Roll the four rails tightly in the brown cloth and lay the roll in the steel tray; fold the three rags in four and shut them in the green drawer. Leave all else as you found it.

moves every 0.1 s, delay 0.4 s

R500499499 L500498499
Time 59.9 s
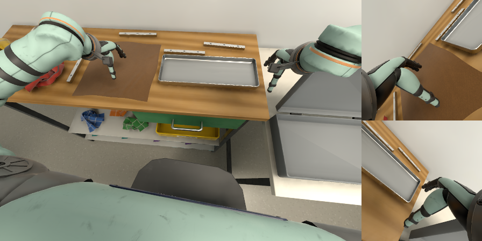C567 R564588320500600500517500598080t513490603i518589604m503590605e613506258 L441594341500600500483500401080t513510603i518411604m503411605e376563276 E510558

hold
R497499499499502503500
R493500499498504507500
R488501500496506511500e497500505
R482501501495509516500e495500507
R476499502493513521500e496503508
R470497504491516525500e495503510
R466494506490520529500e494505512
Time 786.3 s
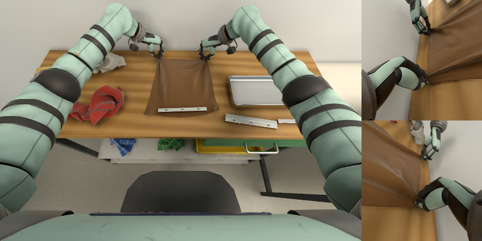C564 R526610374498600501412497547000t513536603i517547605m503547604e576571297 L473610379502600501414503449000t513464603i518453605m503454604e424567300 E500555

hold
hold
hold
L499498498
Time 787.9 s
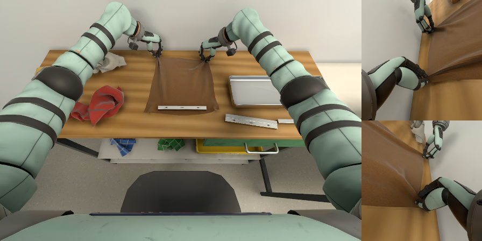C564 R527612375498600501412497547000t513535603i518547605m503548604e575571297 L472610381502600501415503447000t513464603i518453605m503454604e426566301 E500555

R498480494t500493500i500506500m500507500
R497481493500501500500t500499500i500500499m501500500
R494485485500506500500t500494500i500505500m500505500
R489489475500511500500t500498500i500501500m500501500
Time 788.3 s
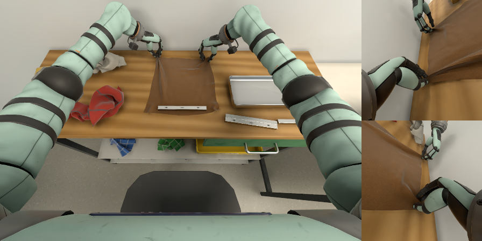C564 R527608374498600501412497547019t512524605i518556606m503555605e576570297 L472610381502600501415503447000t513464603i518453605m503454604e426566301 E500555

R486491470500514500500t500495500i500505500m500505500
R486492470500515501500t500499500i500501500m500501500
R486493470499514501500t500497500i500503500m500503500
R486492471499514500500
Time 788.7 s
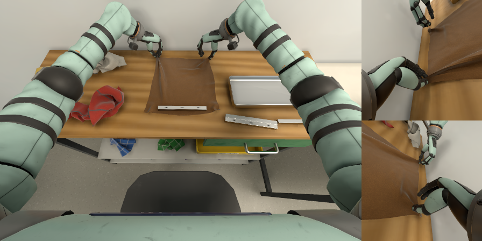C564 R525602370498600502415498553026t512520605i518558605m503559605e580570296 L472610381502600501415503447000t513464603i518453605m503454604e426566301 E500555

R486492471499514500500i500502500m500502500
R486492471499514500500t500498500i500502500
R486492471500515500500m500501500
R486492471500514500500
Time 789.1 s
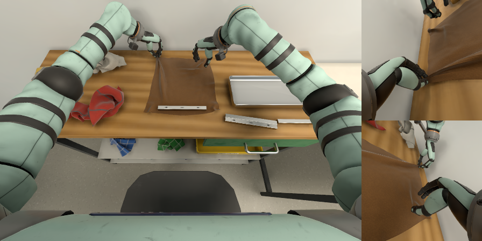C564 R518599357498600502429497570031t512517605i518561605m503562605e588572292 L472610381502600501415503447000t513464603i518453605m503454604e426566301 E500555

R488497473499513501500
R490501477499512501500
R491503478500511500500
R492504478500511499500
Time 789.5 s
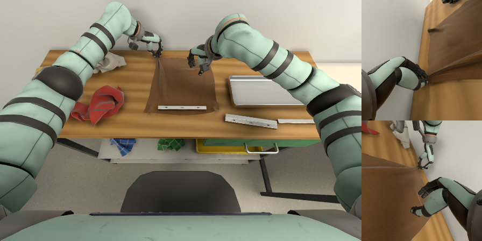C564 R511596343499600503448497585035t512515605i518563605m503563605e590571292 L472610381502600501415503447000t513464603i518453605m503454604e426566301 E500555

R491504477499511500500
R491504477499511500500e486507503
R491504477499512500500
R491503478500512500500
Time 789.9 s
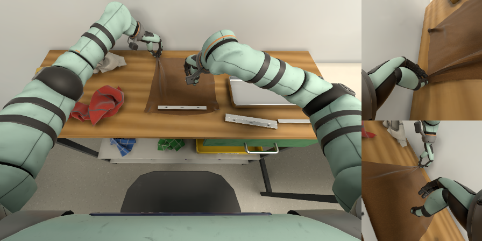C564 R508597335499600503462497593036t512515605i518564605m503563605e588572292 L472610381502600501415502447000t513464603i518453605m503454604e426566301 E500555

R491503478500511499500
R492504477500511499500
R492504477500511500500
R492503479500511500500
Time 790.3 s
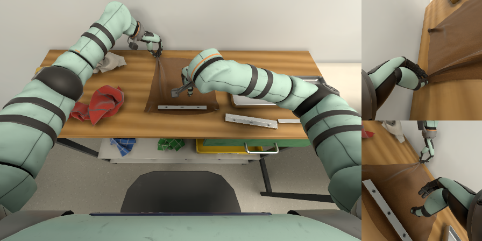C564 R504600325499600502479497598036t512515605i518564605m503563605e582574294 L472610381502600501415502447000t513464603i518453605m503454604e426566301 E500555

R495501487
R498499495499502500500
hold
hold
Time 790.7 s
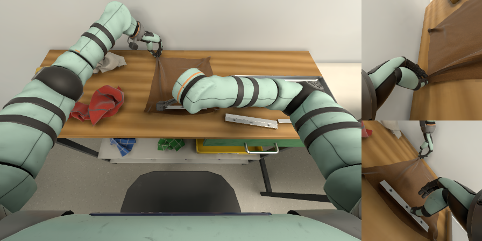C564 R500602316500600503496497600036t512515605i518564605m503563605e575574296 L472610381502600501415503447000t513464603i518453605m503454604e426566301 E500555

L500498498500496500500
L500498497500492500500
L500498497500491500500
L501498497500491500500
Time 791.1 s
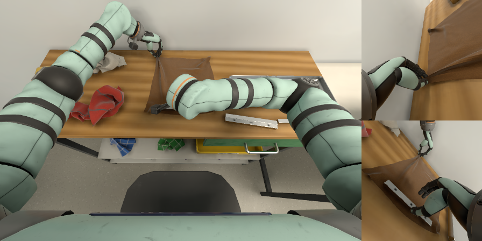C564 R499602314500600502500498600036t512515605i518564605m503563605e572573297 L472610381502600501415503447000t513464603i518453605m503454604e426566301 E500555

L501498497500491500500
L501498497501492500500
L500498498500495500500
hold
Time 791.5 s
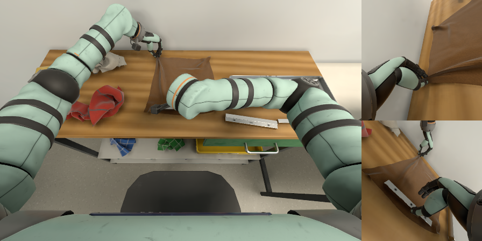C564 R499602314500600502500498600036t512515605i518564605m503563605e572573297 L472610380502600501422502438000t513464603i518453605m503454604e423567300 E500555

L501498498
hold
L500499499
R500498501 L500498501 B498500500
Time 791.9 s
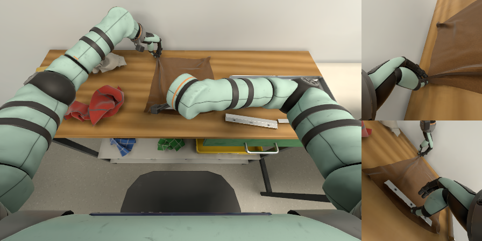C564 R499602314500600502500498600036t512515605i518564605m503563605e572573297 L472609380502600501428502431000t512464603i518453605m503454604e421568299 E500555

R500498504 L500498504 B495500500
R501498506 L500498506 B492500500
R501498508 L501497507501500500500 B490500500
R500498507 L501497507 B490500500
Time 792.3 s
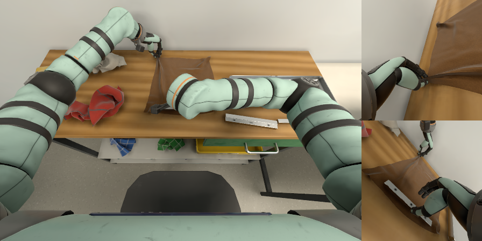C564 R499602314500600502500498600036t512515605i518564605m503563605e572573297 L472610380502600501428502431000t512464603i518453605m503454604e421568299 E500555

R500498506 L500498505 B492500500
L500499503 B495500500
hold
R500499501 L501499500
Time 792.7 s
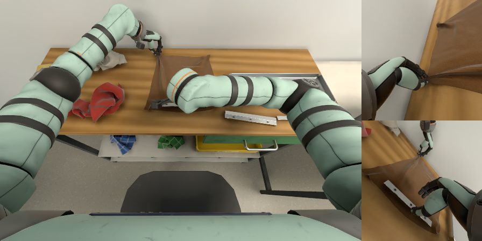C564 R499602318500600502500498600036t512515605i518564605m503563605e572574297 L472610384502600502428503431000t512464603i518453605m503454604e426566301 E500555

hold
hold
hold
hold
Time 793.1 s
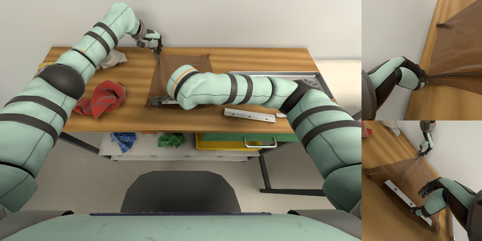C564 R499602319500600502500498600036t512515605i518564605m503563605e573574297 L472610386502600502428503431000t512464603i518453605m503454604e428565302 E500555

hold
hold
R500499499 L500499498
L500500498e507497500
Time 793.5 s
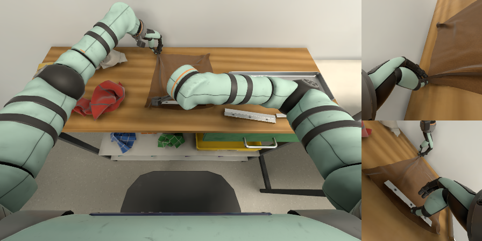C564 R499602319500600502500498600036t512515605i518564605m503563605e573574297 L472610385502600502428503431000t512464603i518453605m503454604e428565301 E500555

R500499498e501498493 Le512491499
Re502495490 Le517485498
Re502493489 Le521482497
Re502492490 L501498497e525480498
R501499499e502492492 L501498497e525479499
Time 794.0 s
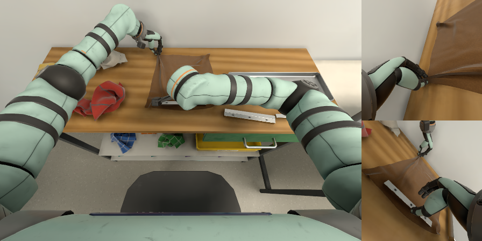C564 R499603320500600502500498600036t512515605i518564605m503563605e573575297 L472611386502600502428503431000t512464603i518453605m503454604e428566301 E500555

Re502494494 L500497498e521482499
Le513490500
L500498497
hold
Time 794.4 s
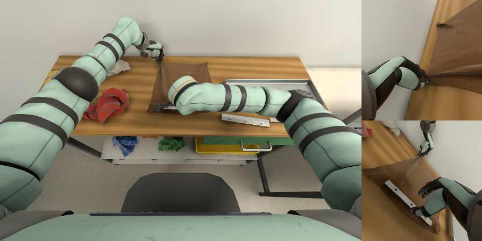C562 R499611323500600502500498600036t512515605i518564605m503563605e573579297 L472618390502600502428503431000t512464603i518453605m503454604e435567304 E500555

hold
L500497497
Rt501501500i500499500m500499500
R500501499
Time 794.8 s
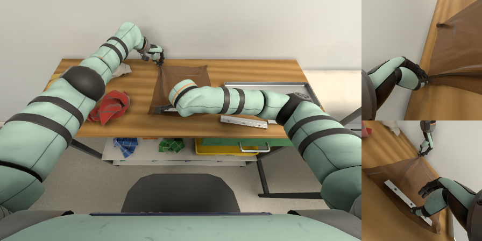C562 R499613324500600502500498600036t512515605i518564605m503563605e573580296 L472621391502600502428503431000t512464603i518453605m503454604e440565305 E500555

R500506499
R500508499t500501500i500499500
R500508498500501500500t500501500i500499500m500499500
R500508498t500505499i500497499m500498499
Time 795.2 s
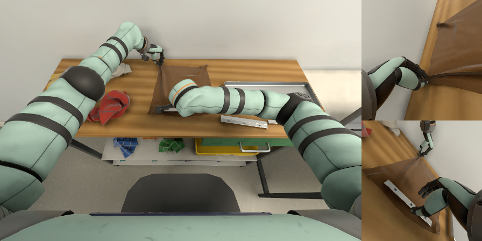C562 R499614324500600502500498600035t513516605i518563605m503563605e573580296 L472620391502600502428503431000t512464603i518453605m503454604e439565305 E500555

R500508499501501500500t500502500i500498500m500498500
R500508499t500505500i500497500
R500508499t500499500i500500501
R500504499
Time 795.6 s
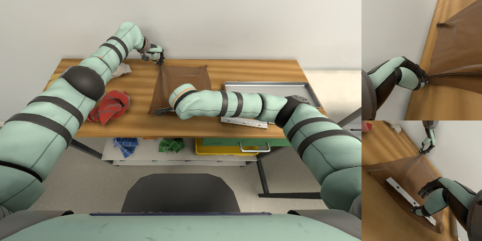C562 R499617324500600502501498600033t513516605i518562605m503562605e574582295 L472620391502600502428503431000t512464603i518453605m503454604e440565305 E500555

Ri500501500
hold
Rt500505500i500493500m500495500
Rt500505500i500495500
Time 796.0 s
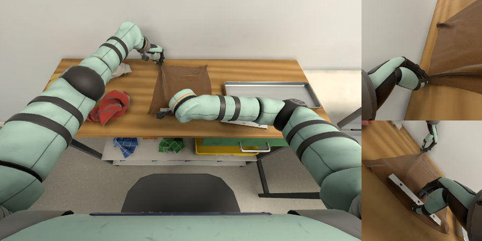C562 R499621324500600503501497600028t513520604i518560606m503561605e573584294 L472620391502600502428503431000t512464603i518453605m503454604e440565305 E500555

Ri500494500m500495500
Rt500504500i500494500m500495500
Rt500504500i500494500m500495500
Ri500494500m500495500
Rt500504500i500498499m500495500
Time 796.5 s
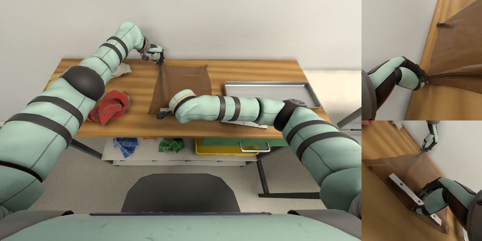C562 R499622324500600503501497600023t513521604i518556606m503557605e573584294 L472620391502600502428503431000t512464603i518453605m503454604e440565305 E500555

Rt500499500m500494500
Rt501508498i500493498m500498499
Rt502517494i499488496m500495497
Rt503525490i499484494m500494496
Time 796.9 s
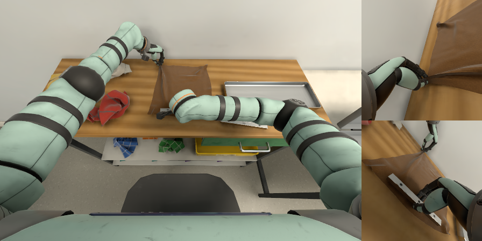C562 R499621324500600503501497600013t513525604i518551606m503552606e573584294 L472620391502600502428503431000t512464603i518453605m503454604e440565305 E500555

Ri499484493m501493496
R500496499i499483493m501492496
R501491499
R500487499
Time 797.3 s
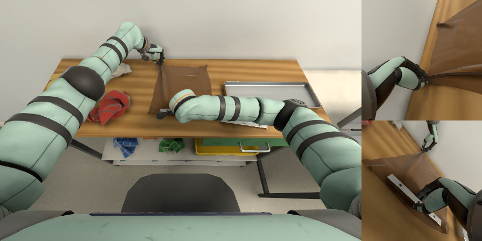C562 R499621324500600503501497600011t513526604i518549605m503550606e573584294 L472620391502600502428503431000t512464603i518453605m503454604e439565305 E500555

R500485498
R500484498
R500484499i502482492m500494497
R507487499
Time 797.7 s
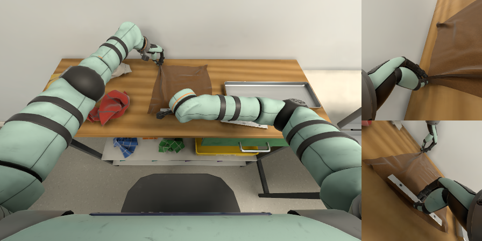C562 R499620324500600503501497600009t513527604i515549605m504549605e574584294 L472620391502600502428503431000t512464603i518453605m503454604e439565305 E500555

R522492498500500501500
R534495497500501502500t501523491i497484493
R538495496500500502500
R538496496500500501500
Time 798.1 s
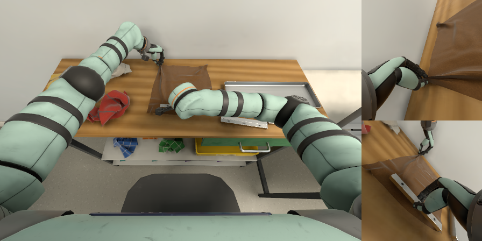C562 R500614324500600503501497600009t513527604i518548606m504549605e574581295 L472620391502600502428503431000t512464603i518453605m503454604e440565305 E500555

R536496497500500501500e537490484
R535495497500500501500t504523491e537488482
R536495497500500501500e536488479
R537496496500501501500e535487477
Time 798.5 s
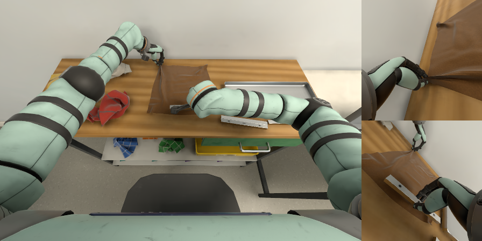C562 R512612323498600503501497600010t512527604i517548605m504550605e586580291 L472620391502600502428503431000t512464603i518453605m503454604e439565305 E500555

R537496496500501501500i501483492
R536496497499500502500
R536496497
R536495497500500501500
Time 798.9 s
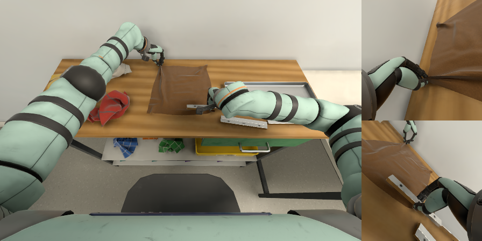C562 R528612322495600503501497600009t512527604i515548605m503549605e603576283 L472621391502600502428503431000t512464603i518453605m503454604e440564305 E500555

R536495497i497485493m500493497
R535497495500500501500
R533500491500500500500
R532501488500500498500
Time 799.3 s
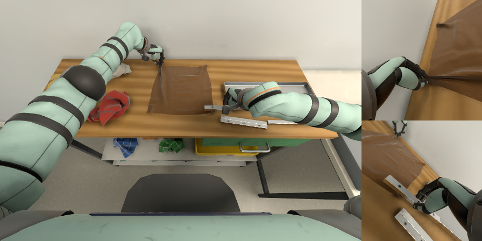C562 R544611321493600503502498600009t512526604i520547605m504549605e617568270 L472621391502600502428503431000t512464603i518453605m503454604e440564305 E500555

R532502488500501498500t505524490
R532502488500501498500
R532502488500500498500
R532502488500500498500
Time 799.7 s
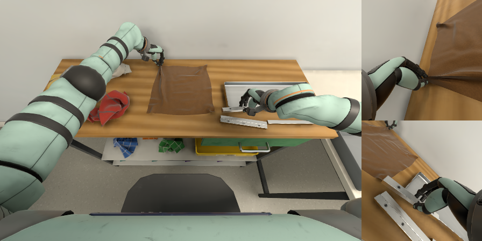C561 R560610319492600503502497600009t512526604i522546605m504550605e627558256 L472621391502600502428503431000t512464603i518453605m503454604e440564305 E500555

R532502488500500498500
R531501488500500498500
R532502487499500498500
R532502487499501498500t506524490i494485493
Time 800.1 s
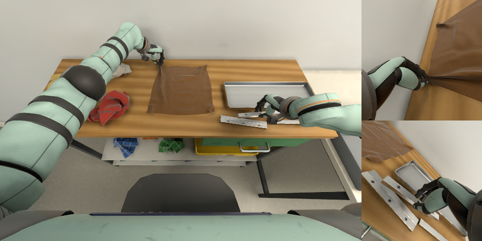C561 R574612314494600503502497600009t512526604i522546605m503550605e631545244 L472621391502600502428503431000t512464603i518453605m503454604e440564305 E500555

R532501488500501498500
R532501488500500498500
R532502487500500498500i493484492
R525501489500500498500
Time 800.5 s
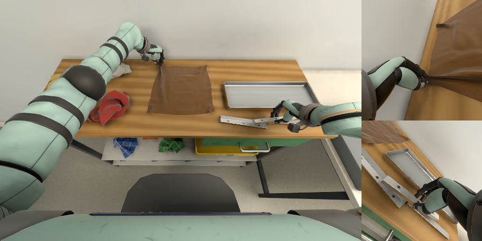C561 R591614308497600502502498600009t513526604i522546605m503550605e630527236 L472621391502600502428503431000t512464603i518453605m503454604e440564305 E500555

R512500493
hold
Rt503525489i500483492m500498499
hold
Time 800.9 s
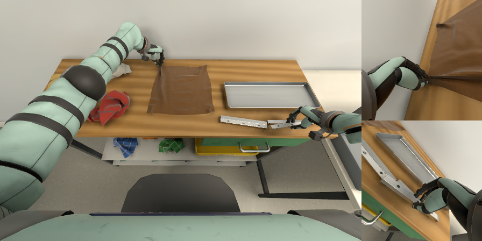C561 R603616304499600503502497600010t514526604i522546605m503550605e627520234 L472621391502600502428503431000t512464603i518453605m503454604e440564305 E500555

Rt501524490i499482492
Ri493481491m501496499
R498497499
Rt500519492i500486494m501493497
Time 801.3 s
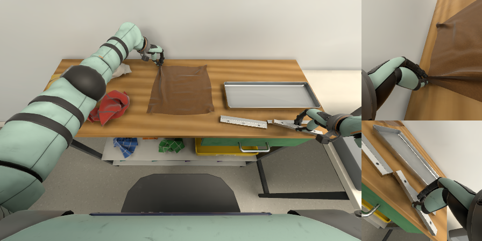C561 R607617303500600502502498600008t517526604i521548606m503547604e627518234 L472621391502600502428503431000t512464603i518453605m503454604e440564305 E500555

R499499498m500495498
Rt498494503i502503501m499503502
Rt499497503i504499501m499500503
R498498499t499493503i503503502m500508503
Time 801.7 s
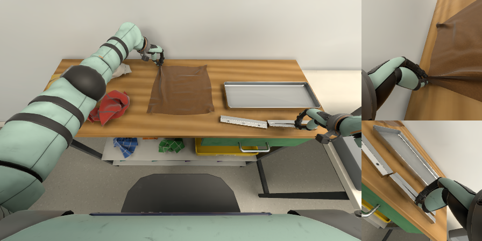C561 R606616303500600502502498600000t515535601i517542604m504545604e627518234 L472621391502600502428503431000t512464603i518453605m503454604e440564305 E500555

R491496501501501500500t500495501i501506501m500506501
R483493503501502500500t500499500i500504500m500503500
R480491504500502500500t500495500i500508500m500505500
R479491504500502500500t500499500i500503500m500501500
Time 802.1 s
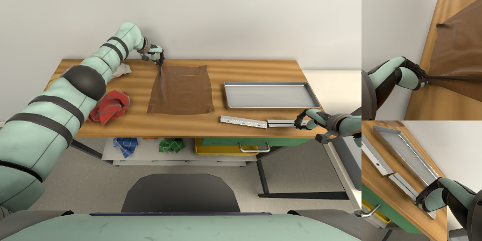C561 R606616303500600502502498600000t513533604i517544605m503544605e627518234 L472621391502600502428503431000t512464603i518453605m503454604e440564305 E500555

R479491504500502500500t500493500i500507500m500507500
R479492504500502500500t500499500i500501500m500501500
R477495503500502500500t500494500i500506500m500506500
R475498502500502500500t500499500i500501500m500501500
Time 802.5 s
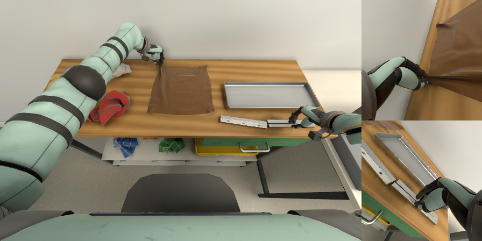C561 R601614305500600503504497600007t513529604i518549606m503550605e628520234 L472621391502600502428503431000t512464603i518453605m503454604e440564305 E500555

R474499502500502500500t500493500i500507500m500507500
R474499502500502500500t500499500i500501500m500501500
R474499501501502500500t500494500i500506500m500506500
R474499501501502500500t500499500i500501500m500501500
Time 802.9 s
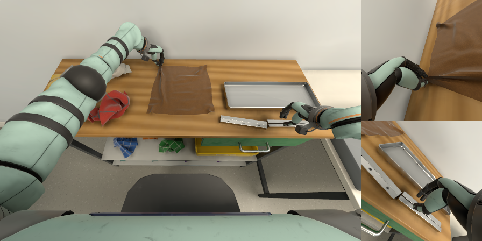C561 R591612307500600502507497600016t512525604i518554606m503554605e630526236 L472621391502600502428503431000t512464603i518453605m503454604e440564305 E500555

R475500502500502500500t500493500i500506500m500506500e497534519
R474500502500502500500t500499500i500501500m500501500e495533521
R474500501500503500500t500494500i500506500m500506500e493532522
R475500501t500499500i500501500m500501500
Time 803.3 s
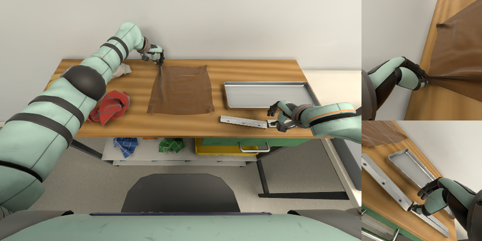C561 R580612308500600503511497599025t512521604i518559606m503559606e632541240 L472621391502600502428503431000t512464603i518453605m503454604e440564305 E500555

R474500501500502500500t501493500i500506500m500506500
R475499501501502500500t501493500i500506500m500506500
R484499501
R494498500500501500500
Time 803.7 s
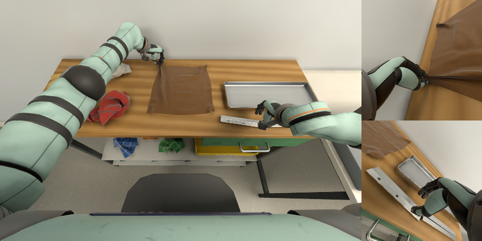C561 R569613309500600502515498599034t512516604i518563606m503563606e630555249 L472620391502600502428503431000t512464603i518453605m503454604e440564305 E500555

hold
hold
hold
R499504499t500501500
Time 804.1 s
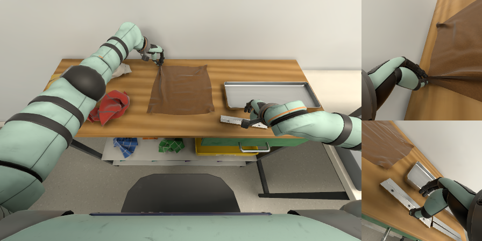C562 R560613310501600503517497599047t513509605i518570606m503570606e625565257 L472621391502600502428503431000t512464603i518453605m503454604e440564305 E500555

R499508499i500499500m500499500
R499509499t500505500m500498500
R499509499t500501500
R499510499t500504500i500498500
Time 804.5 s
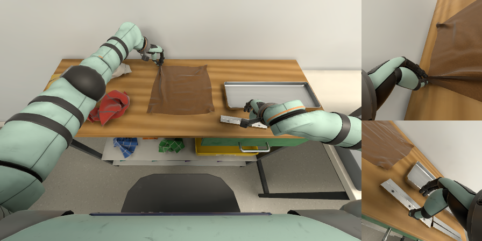C561 R560614310500600503518497598049t513508604i518570606m503570606e625566257 L472620391502600502428503431000t512464603i518453605m503454604e440564305 E500555

R499510499t499500500m500499500
R499509499t500503500m500498500
R499508499t500499500m500499500
R499504499t500499500
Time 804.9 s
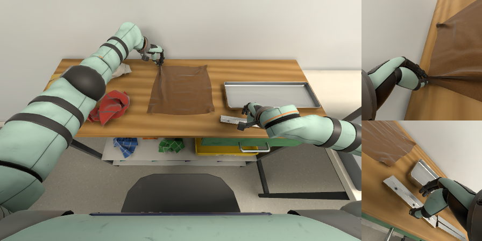C561 R560618310500600503518497598046t513511605i518570606m503569606e625569256 L472621391502600502428503431000t512464603i518453605m503454604e440564305 E500555

hold
R499500499
Rt500502500i500497500m500497500
Rt500504500i500495500m500494500
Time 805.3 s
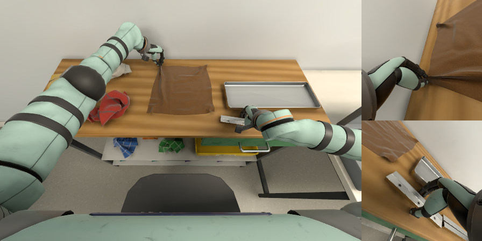C561 R560623310500600503518497598043t513512604i518568606m503567606e624572256 L472620391502600502428503431000t512464603i518453605m503454604e440564305 E500555

Ri500494499
Rt500504500i500494499m500494499
Rt500505500i500494500m500494500
Rm500497500
Rt500504500i500499500m500499500
Rt501514497i500494498m500496498
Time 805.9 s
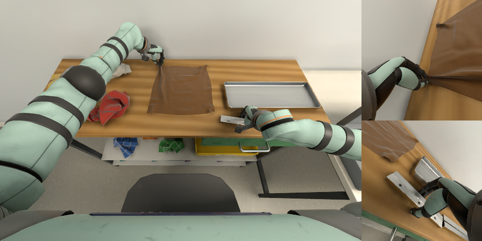C561 R560623310500600502518498598036t512513604i518563605m503562606e624572256 L472620391502600502428503431000t512464603i518453605m503454604e440564305 E500555

Rt502526493i499486496m500492497
Rt504533488i499480493m500489496
Rt503529489
Rt504531488i500479493m501487496
